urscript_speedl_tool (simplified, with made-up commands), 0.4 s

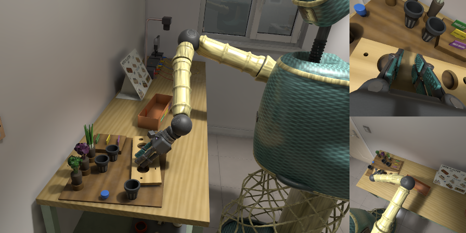R -88 687 886, -67 74 -8, -12 0 99, 31. Base. Camera 735, 4 47 88, 100 -8 0

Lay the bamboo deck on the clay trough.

speedl(in_tool([0.077, 0.007, -0.084, 0.00, 0.00, 0.00]), a=5)
rq_move(206)
set_base([0.000, 0.000, 0.000])
